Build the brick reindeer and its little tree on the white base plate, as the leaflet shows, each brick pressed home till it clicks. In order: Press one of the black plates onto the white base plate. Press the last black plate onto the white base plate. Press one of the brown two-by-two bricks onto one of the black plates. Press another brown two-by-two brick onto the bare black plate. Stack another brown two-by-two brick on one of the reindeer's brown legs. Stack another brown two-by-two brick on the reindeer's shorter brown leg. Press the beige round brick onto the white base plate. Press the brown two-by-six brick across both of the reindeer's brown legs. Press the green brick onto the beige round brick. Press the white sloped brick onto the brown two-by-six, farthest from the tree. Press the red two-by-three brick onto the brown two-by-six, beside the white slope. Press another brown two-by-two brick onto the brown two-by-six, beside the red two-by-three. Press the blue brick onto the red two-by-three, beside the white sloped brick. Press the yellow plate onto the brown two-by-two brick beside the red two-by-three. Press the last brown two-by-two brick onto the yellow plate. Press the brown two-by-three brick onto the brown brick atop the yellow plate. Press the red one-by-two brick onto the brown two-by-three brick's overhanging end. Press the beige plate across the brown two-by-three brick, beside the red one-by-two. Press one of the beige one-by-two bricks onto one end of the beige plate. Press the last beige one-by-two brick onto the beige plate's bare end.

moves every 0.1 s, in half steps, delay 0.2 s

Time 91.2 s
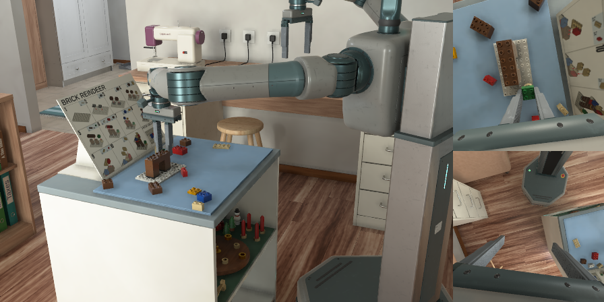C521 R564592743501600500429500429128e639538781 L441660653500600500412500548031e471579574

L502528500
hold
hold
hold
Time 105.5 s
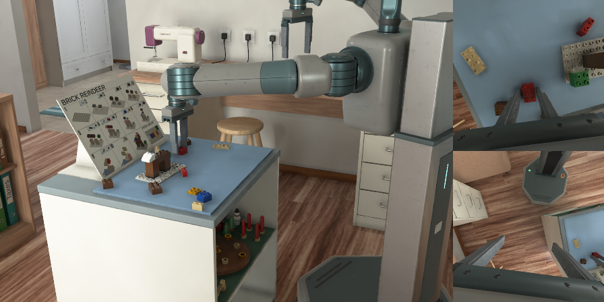C521 R564592743501600500429500429128e639537781 L451668682500600500446500416042e468582600

hold
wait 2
L501482496500512500500
L500468490500524500500
L496450480500536502500
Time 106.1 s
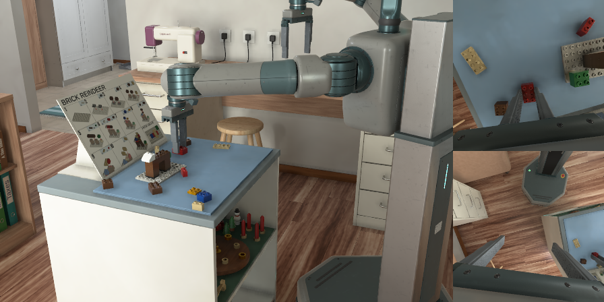C521 R564592743501600500429500429128e639537781 L451668682500600500446500416031e468582600

L494444469500544500500
L492442457500548500500
L490446449500550500500
L487450443500550500500e505478450
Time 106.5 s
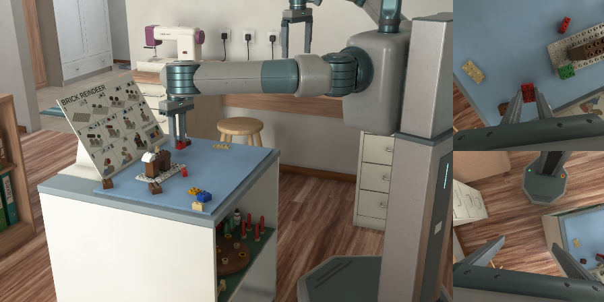C521 R564592743501600500429500429128e639537781 L450659677500600500427500432031e468579594

L487456439498550500500e507480448
L484460436498548500500e507480452
L486464434498550500500
L486466434500550500500
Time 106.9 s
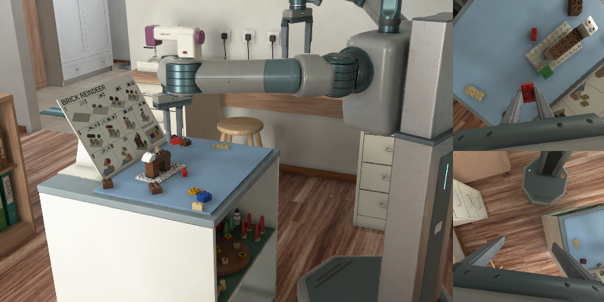C521 R564592743501600500429500429128e639537781 L448652669500600500412500452031e469576587

L485468432500550500500
L485472432500550500500
L485474430498550500500
L485476430498550500500
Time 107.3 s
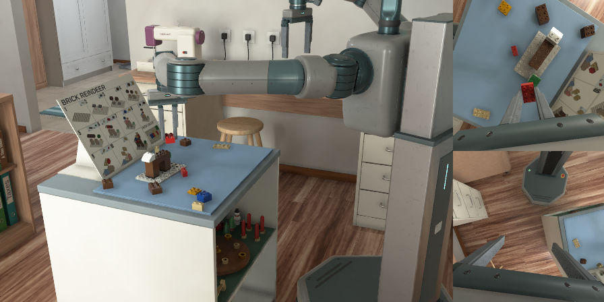C521 R564592743501600500429500429128e639538781 L445647656500600501401500483031e472574575

L485480430498550500500
L484484428500550500500
L484488428500550500500
L485494432500548500500
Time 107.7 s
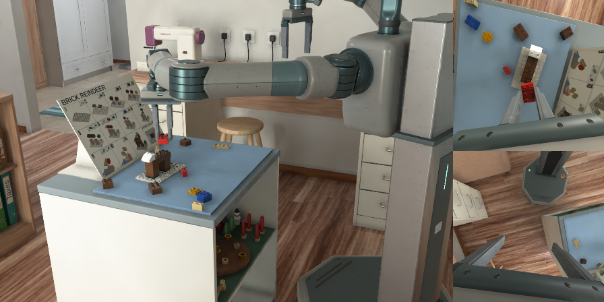C521 R564592743501600500429500429128e639538781 L442643644500600500401500513031e474575565

L486500437498548500500
L489508451498542500500e511500473
L494514467498536500500
L497518482500522500500
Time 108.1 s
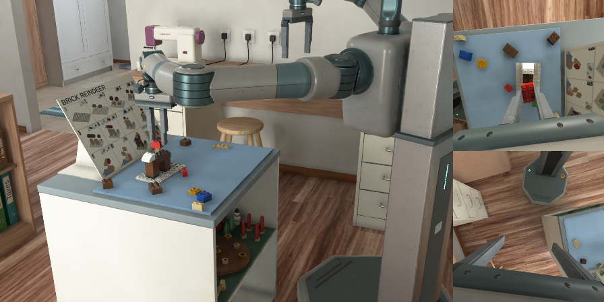C521 R564592743501600500429500429128e639538781 L439644633500600500408500540031e478576557

L501518492
L502512498
hold
hold
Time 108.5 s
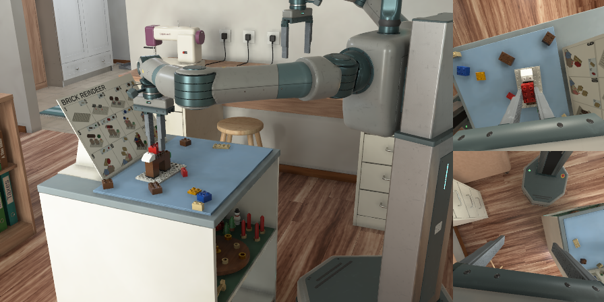C521 R564592743501600500429500429128e639538781 L438647631500600500413500548031e478576556

hold
L500502498
L497506496
L495506495
L497506496
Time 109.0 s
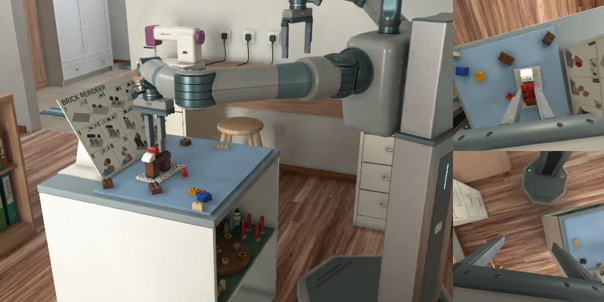C521 R564592743501600500429500429128e639538781 L438648631500600500412500548031e478576556

L500506498
L502510500500502502500
L504522499
L504534499
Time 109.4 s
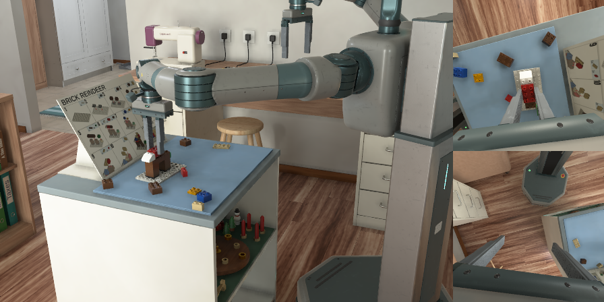C521 R564592743501600500429500429128e639538781 L437649630500600500413500548031e478577556

L504536499500500500500
hold
hold
hold
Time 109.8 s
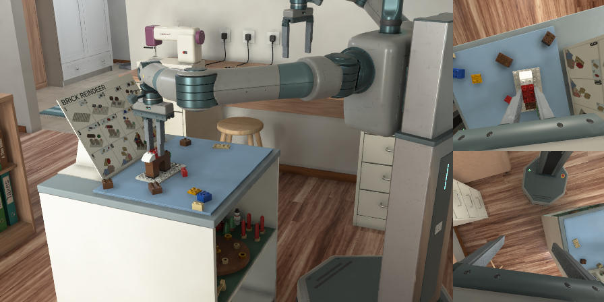C521 R565592743500600500429500429128e638538781 L438650630499600501413499549031e478577556

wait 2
L504514499
L504502499500500498514
L504498499
hold
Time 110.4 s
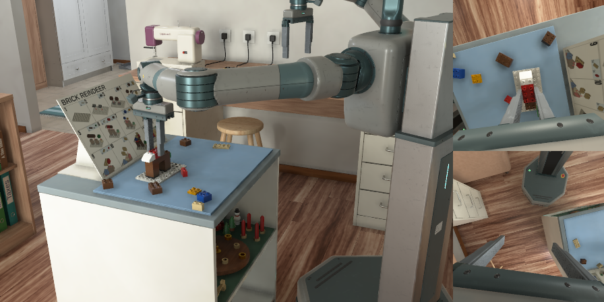C521 R564592743500600500429500429128e638538781 L438650630499600500413499549031e478578556

hold
L504486499
L502466502
L500440500500502500500
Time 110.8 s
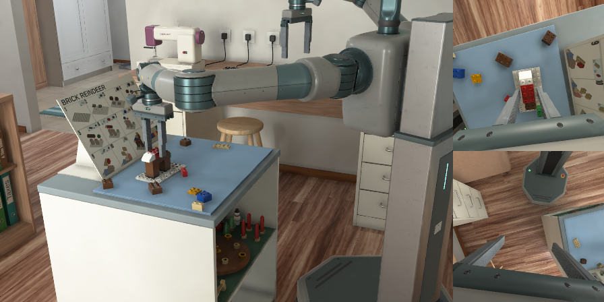C521 R564592743501600500429500429128e639538781 L438650631500600500413500549045e478578555

L491410496500510500500
L479398486500520500497
L450426471500532500500e496478511
L420474454498540500500e493486518
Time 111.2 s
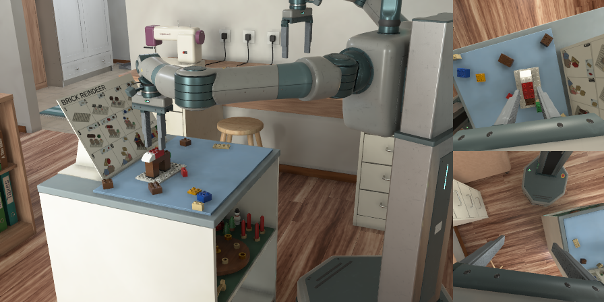C521 R564592743501600500429500429128e639538781 L437640630500600501414499551043e478575555

L402524445498544500500
L398556444498546500500
L404574445500546502500
L409584446500546502500
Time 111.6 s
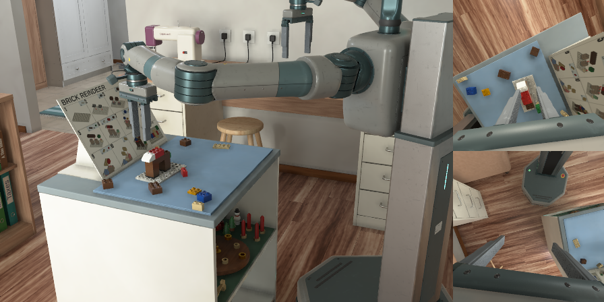C521 R564592743501600500429500429128e639538781 L426635624501600500426500567042e478573557

L418586450501546504500
L425584457499544504500
L441574466499540504500
L457558475498532502500
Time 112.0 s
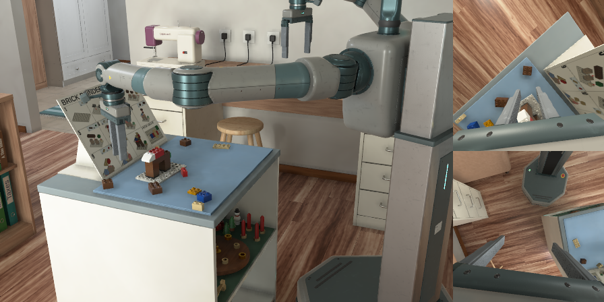C521 R564592743501600500429500429128e639538781 L410649615501600501446500584042e476577561

L477536484498522502500
hold
L498504498
L502500500500500502500
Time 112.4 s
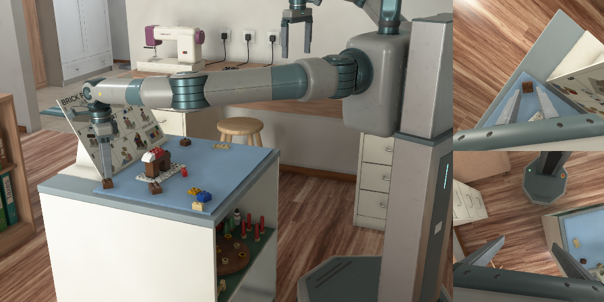C521 R564592743501600500429500429128e639538781 L401660610501600500465500594042e474582567

L502498500
hold
L502506500
L504522499
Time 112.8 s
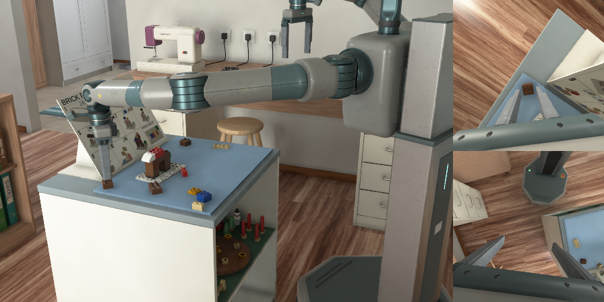C521 R564592743501600500429500429128e639538781 L401660610500600500466500594042e474582567

L504536499e498508511
L504538499
L502528500
L504516499
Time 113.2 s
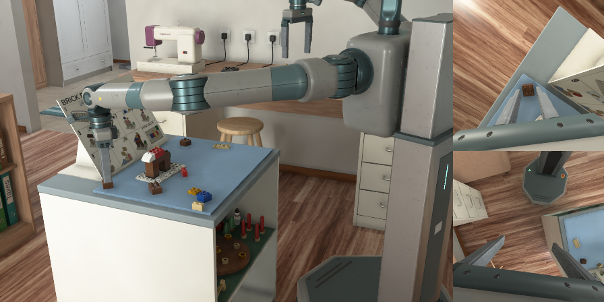C521 R564592743501600500429500429128e639538781 L401665610500600500466500594042e474583567

hold
hold
L502496500500500500460
hold
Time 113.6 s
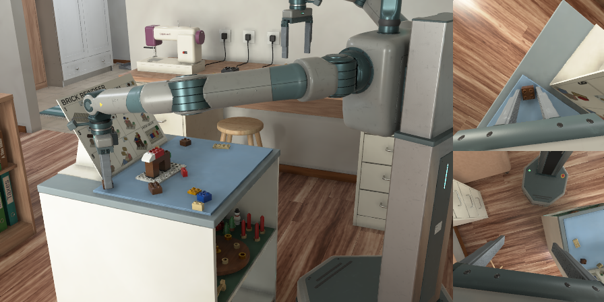C521 R564592743501600500429500429128e639538781 L401668610500600500466500594042e473584568

hold
hold
hold
hold
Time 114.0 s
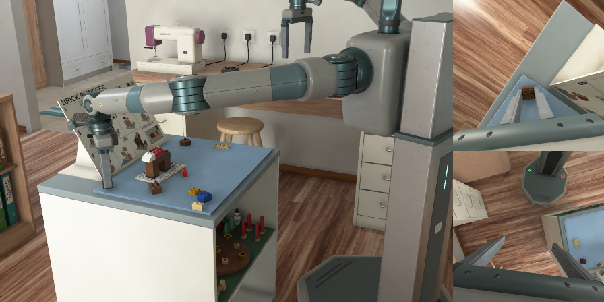C521 R564592743501600500429500429128e639538781 L401668610500600500466500594031e473584568

L504470501500492502500
L507442503500484500500
L519412513500476500500
L535396522500472500500
L554394537500468500500
L569400544500466500500
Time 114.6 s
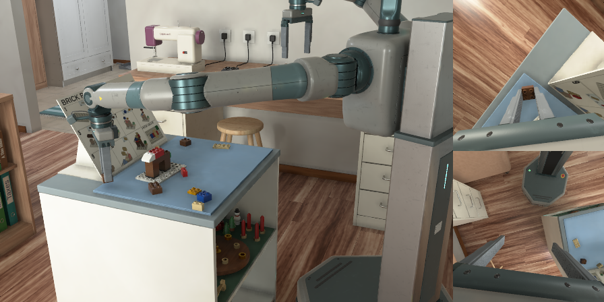C521 R564592743501600500429500429128e639538781 L402659611500600500457500590031e474580565

L581414554500466498500e507472484
L591426560500468498500e506472489
L598440565500468498500
L605452570500468498500
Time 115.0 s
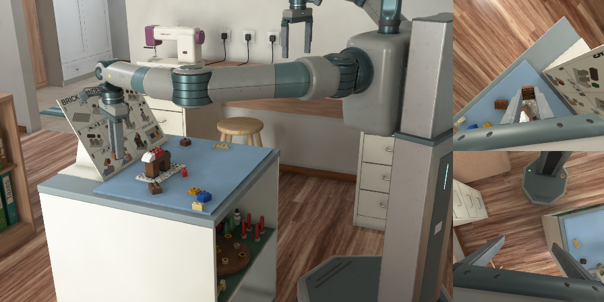C521 R564592743501600500429500429128e639538781 L413643619499600500440499580031e476575560

L607470572502466498500
L607488574502466498500
L598514567502466498500
L584538558500468498500
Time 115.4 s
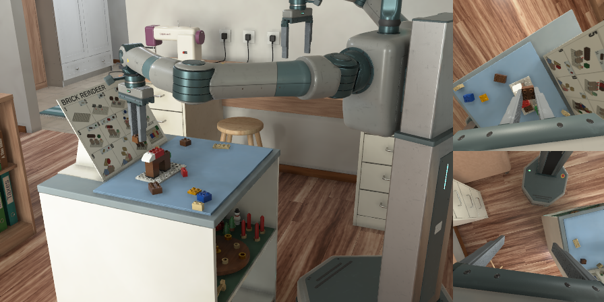C521 R564592743501600500429500429128e639538781 L430635630499600500426499567031e477573559

L560554540500472498500
L537556522502476498500
L518544509e497506507
L509530502
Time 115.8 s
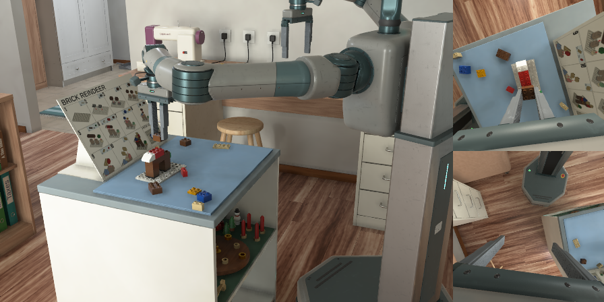C521 R564592743501600500429500429128e639538781 L441640639499600499416500554031e476574561

L504516501
hold
hold
hold
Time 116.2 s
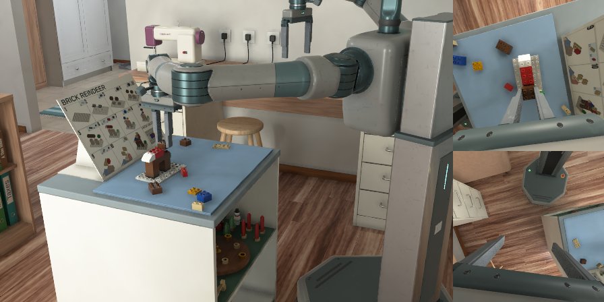C521 R564592743501600500429500429128e639537781 L443647640500600500413500549031e476575561

hold
L500500498
L495504495
L495506495
L497506496
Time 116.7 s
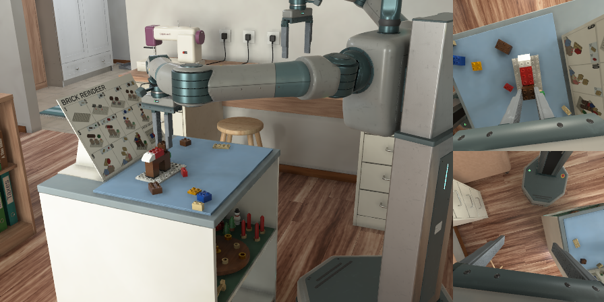C521 R564592743501600500429500429128e639538781 L443648640500600500413500549031e476576561

L502506500
L502510502
L504520501
L502526500
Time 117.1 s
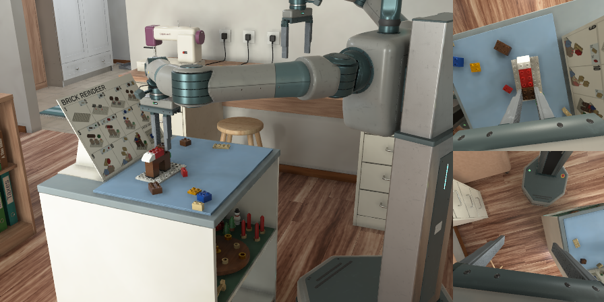C521 R564592743501600500429500429128e639538781 L442649639500600500413500549031e476576561

L502526500
hold
hold
hold
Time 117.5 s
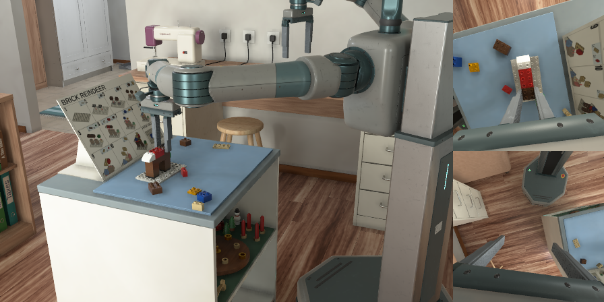C521 R564592743500600500429500429128e638537781 L442650639500600500413499549031e476577561

L504510499
L504500499500500500514
L504498499
hold
L504492499500500500500
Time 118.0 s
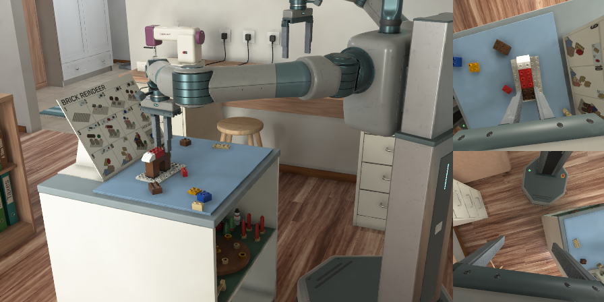C521 R564592743501600500429500429128e638538781 L442650639500600500413500549032e476577561

L504488499
L502468500500502500500
L502442500500506500500
L508412490500510500500
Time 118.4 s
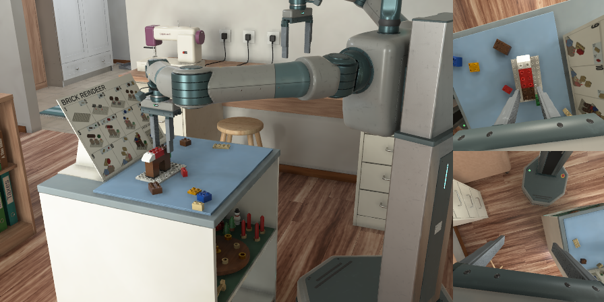C521 R564592743501600500429500429128e639537781 L443650639500600500413500549045e476577561

L518398476500512500497
L537418448500512500500
L554452421498512500500
L567494402498512500500
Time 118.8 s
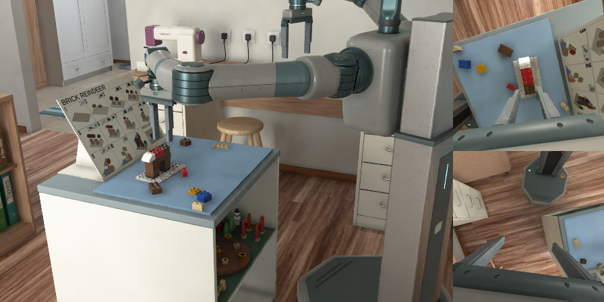C521 R564592743501600500429500429128e639537781 L444637637500600501416499554042e478573557

L570518395500512498500
L572538397500512498500
L570546397500512498500
L571554401500514498500
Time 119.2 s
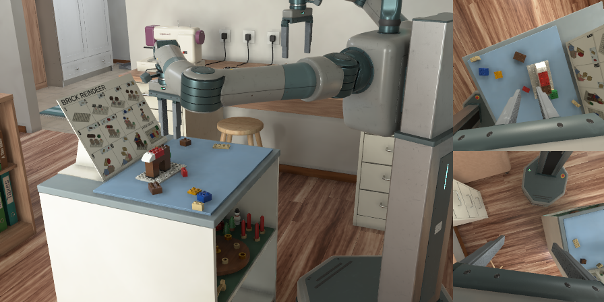C521 R564592743501600500429500429128e639538781 L453634623499600500419499559042e484576544

L567558402500514498500
Re496504501 L568562404500512498500e582528416
L564564405500512500500e585528421
L561564413500512500500e584526427
